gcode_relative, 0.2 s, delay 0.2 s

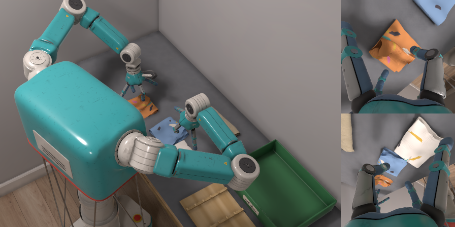R 357 -175 151, 8 30 -95, -93 37 4, 50, tips 0 -32 123, 93 0 111, 0 31 123, -92 0 112. L 403 137 86, -5 -20 -98, -24 -95 21, 69, tips 0 41 123, 97 0 108, 0 -41 123, -96 0 109. Base. Camera -490 -829 1484, 49 43 -76, 67 -74 2

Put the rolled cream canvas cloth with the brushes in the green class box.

T1 G91 G1 X0.0 Y0.0 Z0.0 A0.0 B0.0 C0.0 S50.3
T2 G91 G1 X0.4 Y-0.7 Z-0.1 A-0.1 B0.1 C0.0 S69.9
